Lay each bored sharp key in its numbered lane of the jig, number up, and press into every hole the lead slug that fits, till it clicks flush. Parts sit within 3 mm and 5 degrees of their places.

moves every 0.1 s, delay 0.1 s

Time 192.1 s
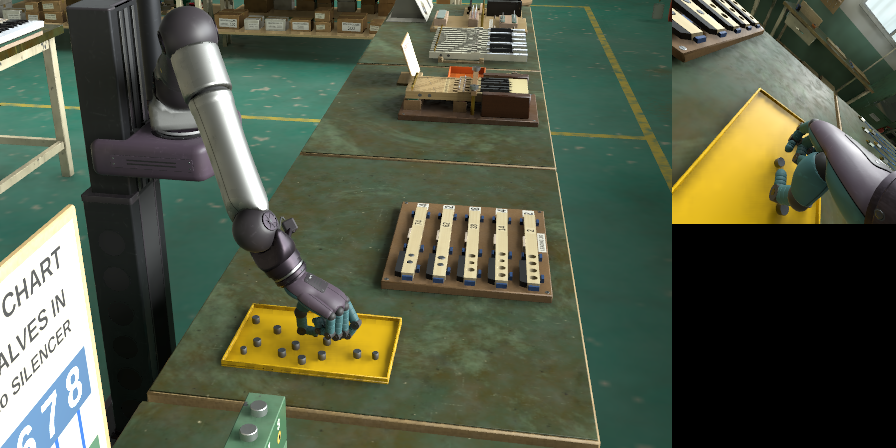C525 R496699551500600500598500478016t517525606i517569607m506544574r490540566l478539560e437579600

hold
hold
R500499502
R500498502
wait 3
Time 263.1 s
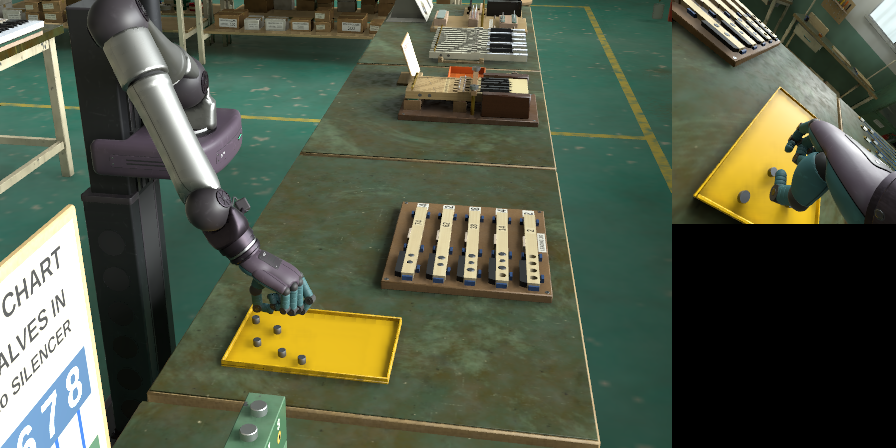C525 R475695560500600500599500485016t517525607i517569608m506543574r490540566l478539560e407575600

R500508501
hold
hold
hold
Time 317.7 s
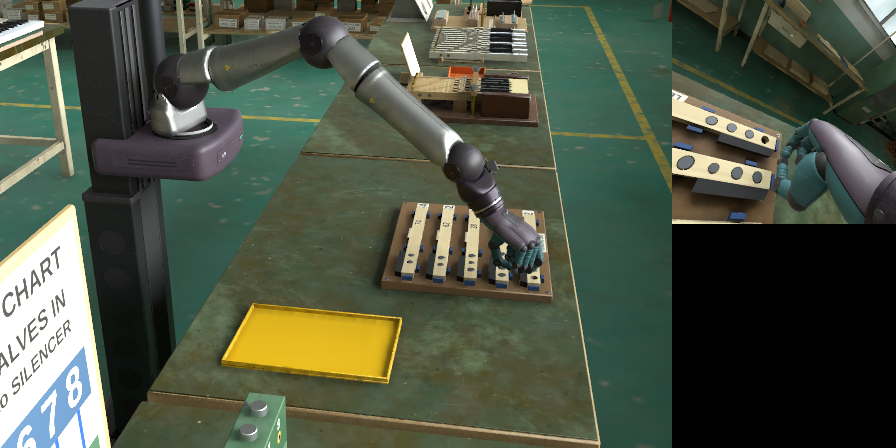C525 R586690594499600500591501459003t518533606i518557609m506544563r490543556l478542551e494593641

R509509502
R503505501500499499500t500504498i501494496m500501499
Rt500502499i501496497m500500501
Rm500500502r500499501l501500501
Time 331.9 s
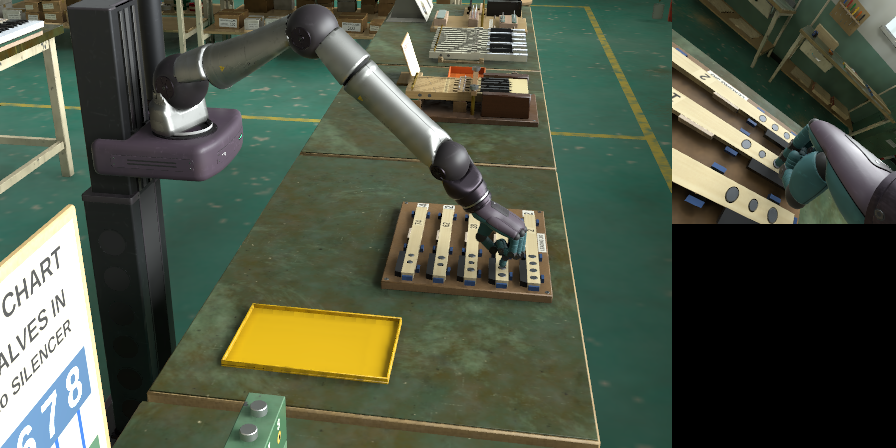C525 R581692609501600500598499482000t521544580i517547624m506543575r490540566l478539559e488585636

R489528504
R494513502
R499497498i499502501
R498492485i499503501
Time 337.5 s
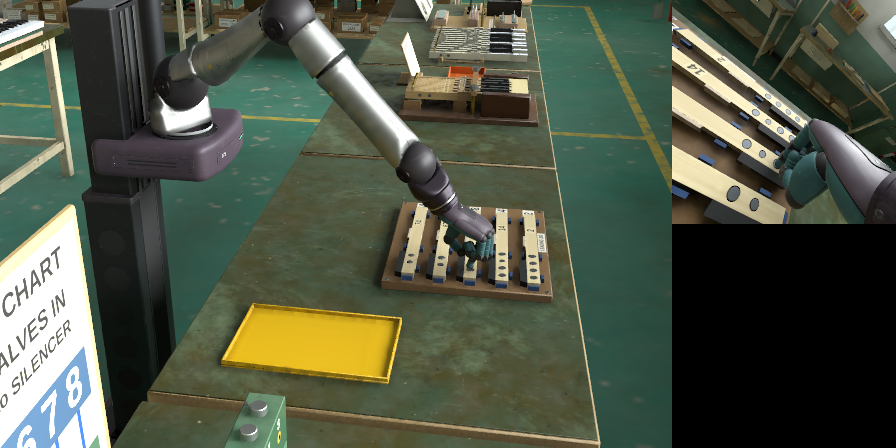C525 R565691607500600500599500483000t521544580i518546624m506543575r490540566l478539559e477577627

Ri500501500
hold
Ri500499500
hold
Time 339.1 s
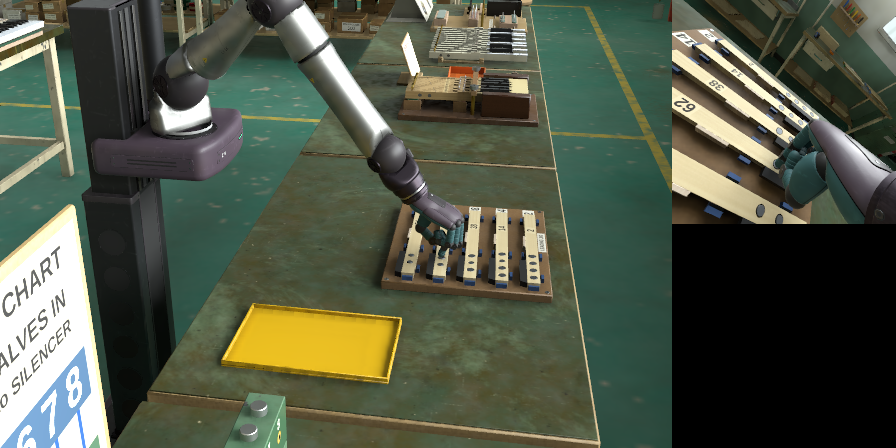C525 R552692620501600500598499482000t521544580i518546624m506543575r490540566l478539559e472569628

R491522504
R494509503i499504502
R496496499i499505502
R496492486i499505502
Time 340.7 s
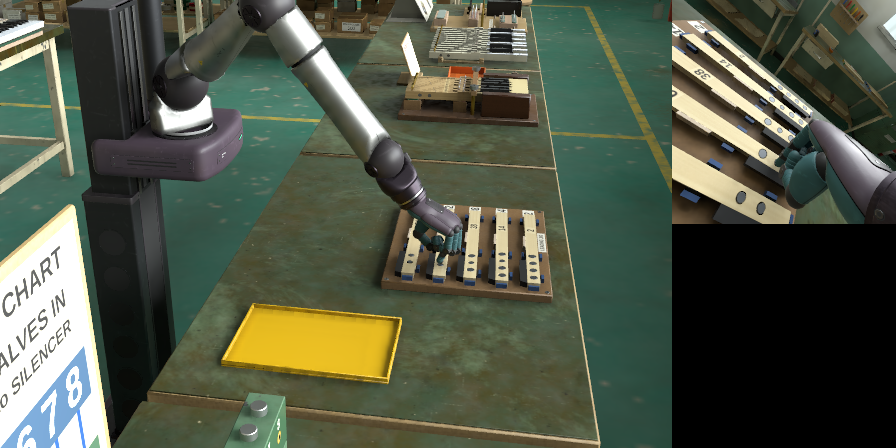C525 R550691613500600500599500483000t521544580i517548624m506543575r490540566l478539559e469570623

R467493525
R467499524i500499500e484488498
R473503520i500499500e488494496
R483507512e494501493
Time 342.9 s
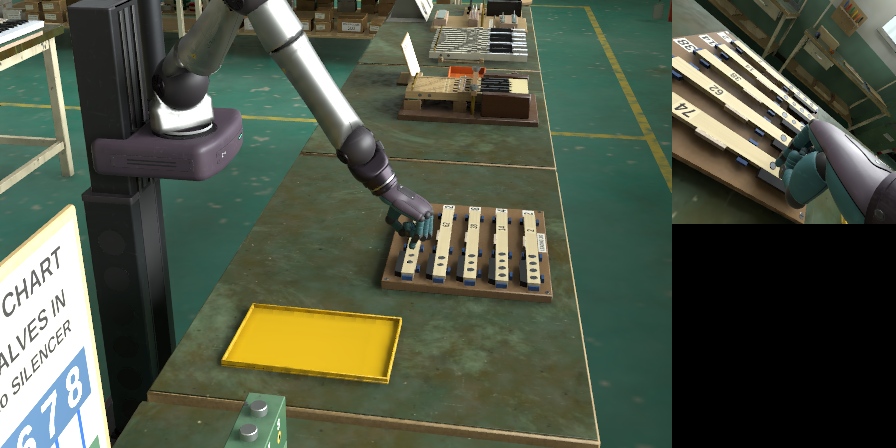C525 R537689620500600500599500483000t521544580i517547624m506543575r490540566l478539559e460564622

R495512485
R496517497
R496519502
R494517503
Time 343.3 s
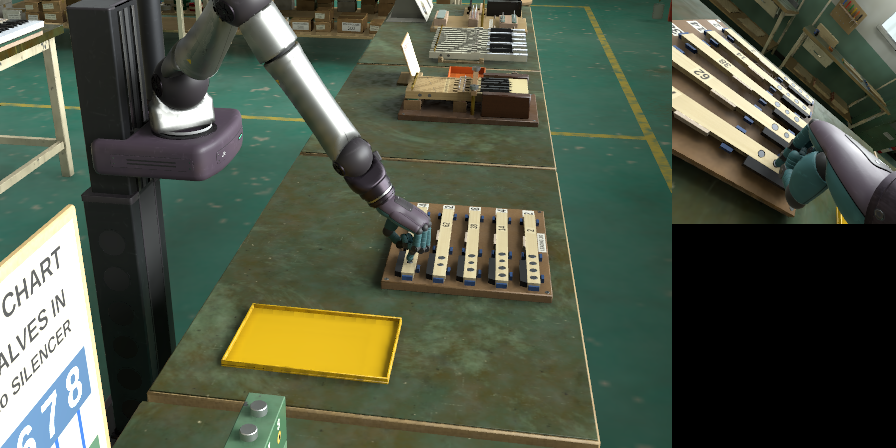C525 R536692615500600500599500483000t521544580i517547624m506543575r490540566l478539559e459567618

R494514503500500501500
R495505502i499504501
R497495502
R498490501
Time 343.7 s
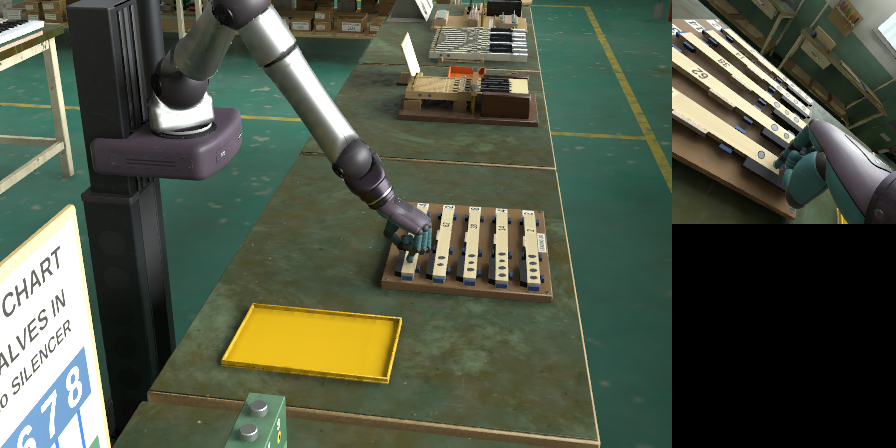C525 R536692615502600499598498483000t521544580i518545624m506543575r490540566l478539559e458568617

R499487501i500502501
R499489500i500498500
Ri500498500
Ri500499500
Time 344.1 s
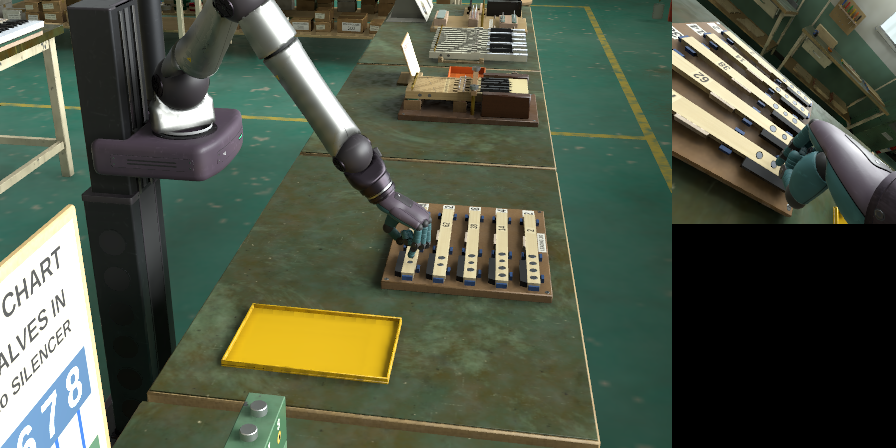C525 R536689615500600500598500483000t521544580i517548625m506543575r490540566l478539559e458564620

hold
R500499501
hold
R497496500
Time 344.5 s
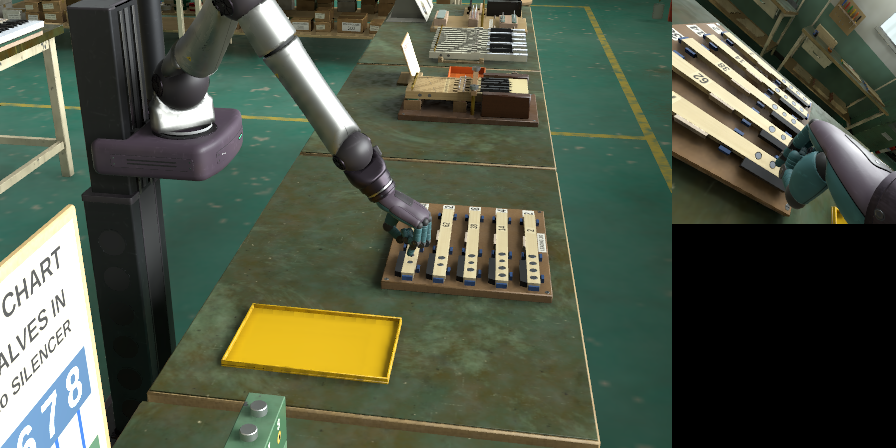C525 R536689615500600500598500483000t521544580i517548625m506543575r490540566l478539559e458564620

R493490499
R484483497
R473477495
R463476492
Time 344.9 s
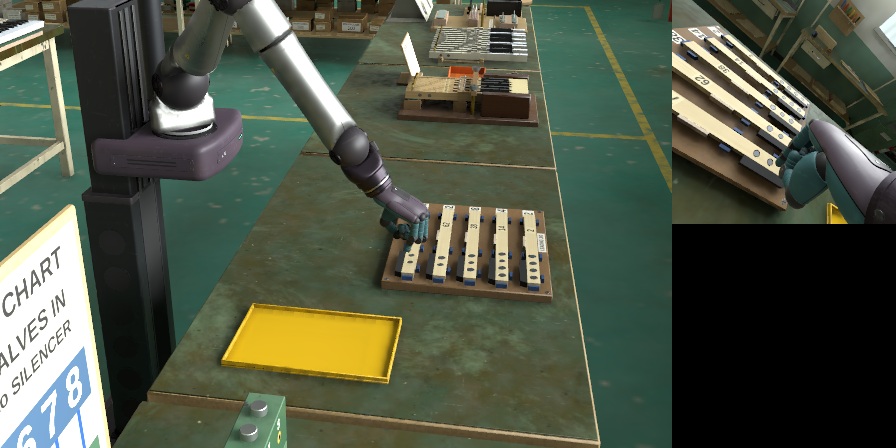C525 R533685614500600500598500483000t521544580i517548625m506543575r490540566l478539559e456562620

R459475491
R463479492
R471484494
R481490497
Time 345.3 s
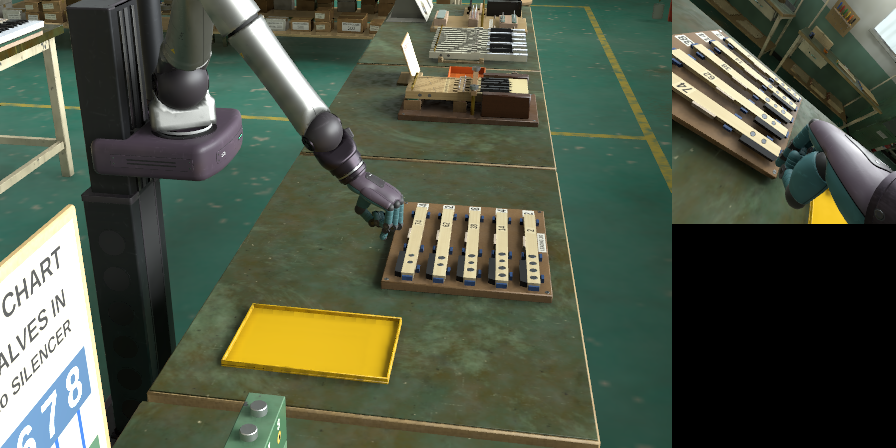C525 R521677611500600499598499483000t521544580i517548625m506543575r490540566l478539559e442556620

hold
hold
hold
hold
R499499500t500500502i500503501
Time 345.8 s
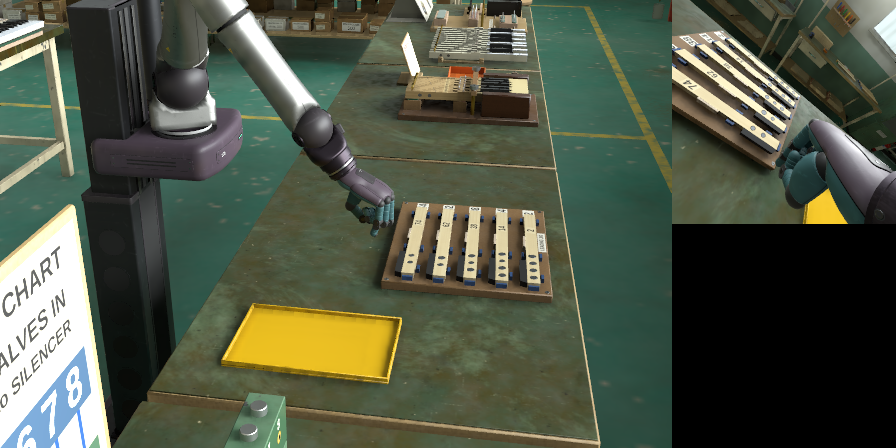C525 R517676611500600500598500483000t521544580i517548625m506543575r490540566l478539559e437554620

Rt499498518i499517504m500501511r500499505l500500501
Rt497481538i500535504m499511531r499501524l501497514
Rt496458541i502544501m498539547r498527550l499510539
Rt496448524i504538496m498559537r498555550l494542546
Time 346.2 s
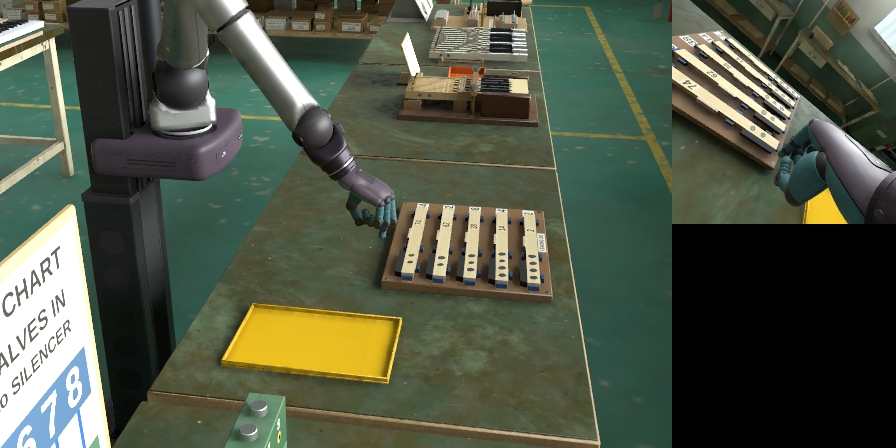C525 R517676610500600500598500483009t519536609i517572629m505548597r489538582l479536569e437554620

Rt498464506i504526495m499544518r498563528l493563528
Rt499481497m500525501r500537506l496554504
Rm500511499r500518498l500525495
Rm500507500r500507498l500510495
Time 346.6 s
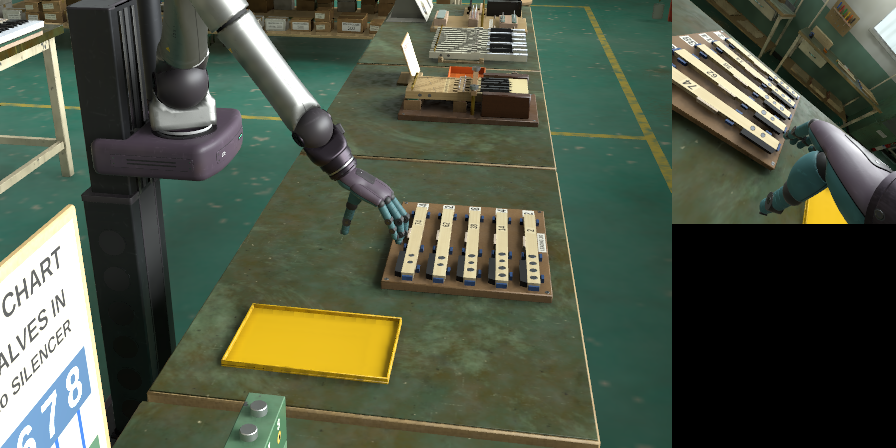C525 R517676610500600500598500483096t515489623i521602625m504603625r488602623l472600605e437554620

hold
hold
Rr500501500
hold
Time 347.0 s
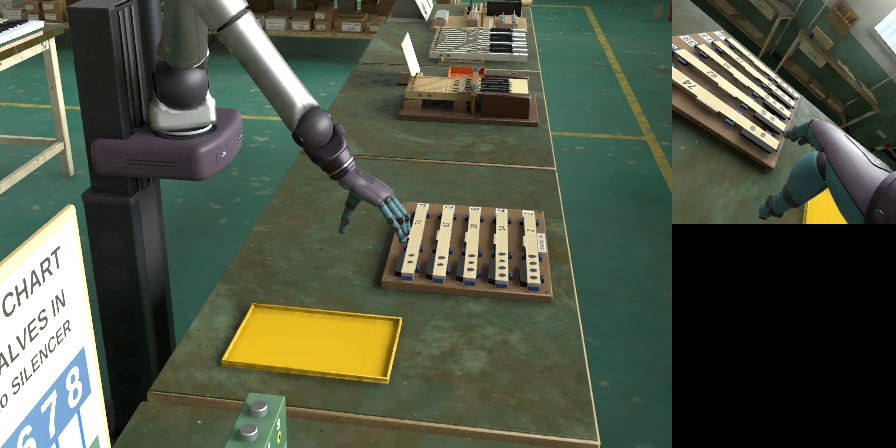C525 R517676610500600500598500483096t515488623i521602625m504606625r488606621l472604602e437554620

hold
hold
hold
hold
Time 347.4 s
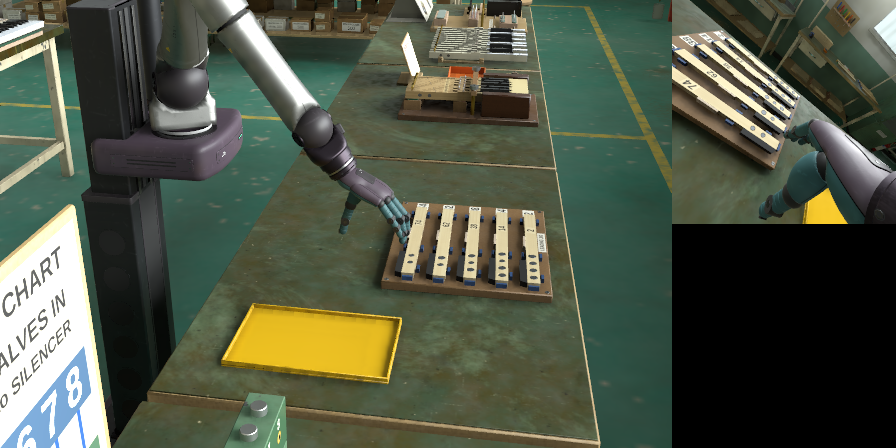C525 R517676610500600500598500483096t515488623i521602625m504606625r488607621l472604602e437554620

hold
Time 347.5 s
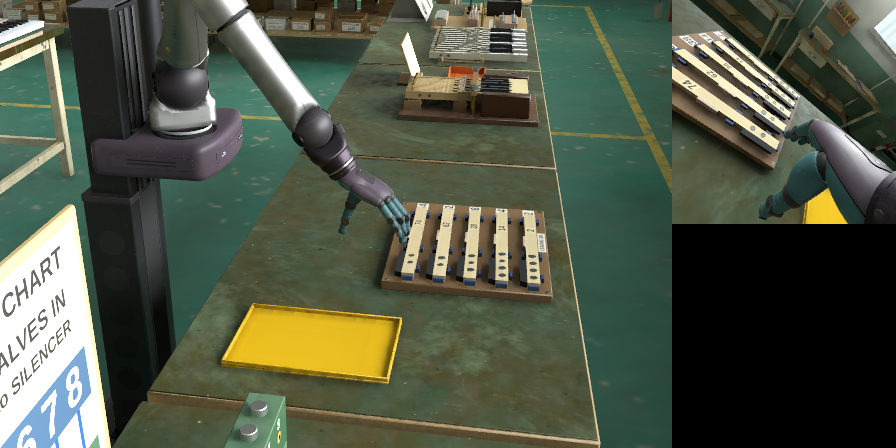C525 R517676610500600500598500483096t515488623i521602625m504606625r488607621l472604602e437554620

hold
hold
hold
hold
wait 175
done
